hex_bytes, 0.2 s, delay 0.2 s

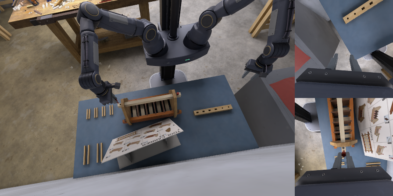R -258 681 310, 14 99 2, 15 0 -99, 13. L 536 755 458, 0 100 0, -89 0 45, 37. Base. Camera 947, -9 90 42, 99 10 0

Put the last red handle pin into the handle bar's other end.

80B7FD807800800800FFF800800800800800800A8B800800800
